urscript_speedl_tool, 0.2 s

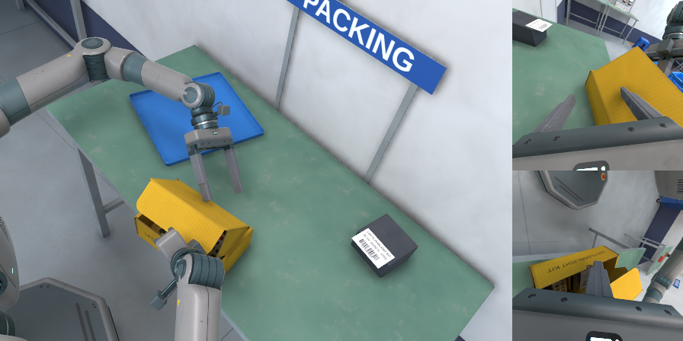R -100 912 507, -34 72 61, -60 -66 45, 0. L 23 914 673, 32 55 -77, -66 -45 -60, 110. Base. Camera 1827, 9 77 63, 99 -12 0

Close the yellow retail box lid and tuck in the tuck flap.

speedl(in_tool([0.046, -0.051, 0.070, 0.00, 0.00, 0.00]), a=5) # right
rq_move(255) # right
speedl(in_tool([0.000, 0.000, 0.000, 0.00, 0.00, 0.00]), a=5) # left
rq_move(36) # left
set_base([0.000, 0.000, 0.00])
